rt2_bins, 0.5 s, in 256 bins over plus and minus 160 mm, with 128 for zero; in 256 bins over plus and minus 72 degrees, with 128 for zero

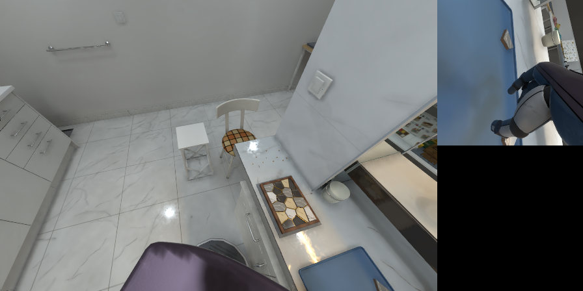R 93 -594 69, -2 -36 -93, 100 -5 0, 29, tips 13 11 104, 13 69 106, 5 36 62, -9 34 55, -18 32 50. Base. Camera 117 26 768, 57 25 -78, 41 -91 0

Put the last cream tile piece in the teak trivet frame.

0 79 91 107 127 126 107 162 128 128 128 128 128 128 128 128 128 128 128 128 128 128 128 128 128 128
